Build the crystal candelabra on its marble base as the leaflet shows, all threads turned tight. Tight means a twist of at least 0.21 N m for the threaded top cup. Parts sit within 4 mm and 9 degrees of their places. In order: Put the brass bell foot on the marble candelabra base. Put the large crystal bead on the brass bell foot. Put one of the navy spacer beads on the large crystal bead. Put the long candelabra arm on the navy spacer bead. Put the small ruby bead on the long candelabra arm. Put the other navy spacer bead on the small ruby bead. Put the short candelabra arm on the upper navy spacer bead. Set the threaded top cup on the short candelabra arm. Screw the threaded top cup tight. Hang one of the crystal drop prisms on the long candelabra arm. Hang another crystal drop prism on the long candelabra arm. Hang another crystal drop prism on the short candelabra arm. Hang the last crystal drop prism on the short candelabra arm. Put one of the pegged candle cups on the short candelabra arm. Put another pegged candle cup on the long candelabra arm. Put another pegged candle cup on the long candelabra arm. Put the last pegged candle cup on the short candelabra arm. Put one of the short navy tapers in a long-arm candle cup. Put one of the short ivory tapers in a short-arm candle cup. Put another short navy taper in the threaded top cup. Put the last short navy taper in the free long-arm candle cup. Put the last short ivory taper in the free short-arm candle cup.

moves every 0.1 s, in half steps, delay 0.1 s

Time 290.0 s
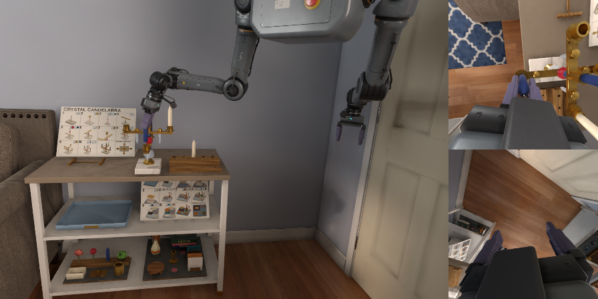C514 R660568603500600500577500436094e635499517 L419558583469595502510501600023e517508577

L502520501
L500520500
L502520501
L500518500
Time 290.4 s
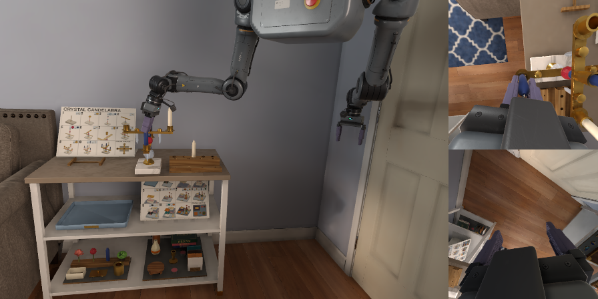C514 R660568603500600500577500436094e635499517 L419562583470596501510502599023e518507579

L500516500
L500512500
L500508500
hold
